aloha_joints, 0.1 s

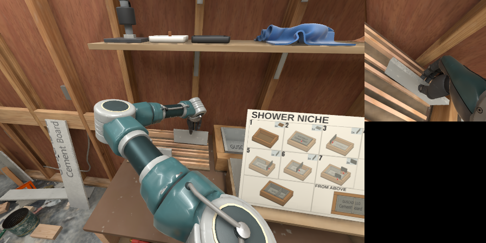R joints 98 19 99 100 -62 -55 -62, 298 -676 129, 0 0 -100, 35 -94 0, 9, tips 15 33 125, 21 57 126, 4 57 125, -12 54 122, -27 54 109. Torso joints 716. Base. Head -66 33. Camera 90 -88 598, 34 -76 -55, -91 -41 0
[1.712, 0.326, 1.735, 1.752, -1.083, -0.958, -1.090, 0.09, 0.015, 0.033, 0.125, 0.021, 0.057, 0.126, 0.004, 0.057, 0.125, -0.012, 0.054, 0.122, -0.027, 0.054, 0.109, 0.716, 0.000, 0.000, 0.000, -1.152, 0.576]

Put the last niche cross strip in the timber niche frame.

[1.803, 0.313, 1.626, 1.754, -1.214, -1.002, -1.026, 0.00, 0.016, 0.043, 0.122, 0.021, 0.052, 0.124, 0.004, 0.057, 0.125, -0.012, 0.051, 0.121, -0.027, 0.054, 0.109, 0.714, 0.000, 0.000, 0.000, -1.151, 0.577]
